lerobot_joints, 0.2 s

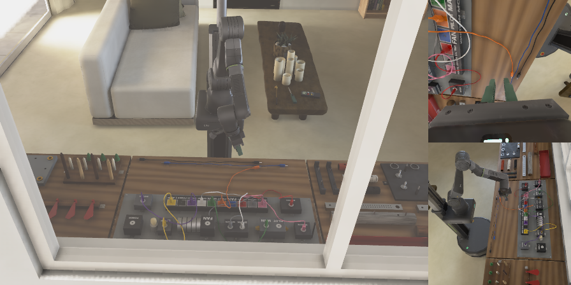R joints -11 38 89 20 57 72, 512 93 187, -9 27 -96, -95 -31 0, 19. Torso joints 524. Base. Camera 1991 12 1422, -78 -2 -63, -3 100 0
{"j1.pos": -11.3, "j2.pos": 37.5, "j3.pos": 89.2, "j4.pos": 20.0, "j5.pos": 56.8, "j6.pos": 72.0, "grip.pos": 17, "t1.pos": 523.7, "forward.pos": 0.0, "left.pos": 0.0, "turn_left.pos": 0.0}

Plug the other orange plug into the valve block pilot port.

{"j1.pos": -8.5, "j2.pos": 37.5, "j3.pos": 93.3, "j4.pos": 30.6, "j5.pos": 55.8, "j6.pos": 65.8, "grip.pos": 17, "t1.pos": 523.7, "forward.pos": 0.1, "left.pos": -0.1, "turn_left.pos": 0.0}
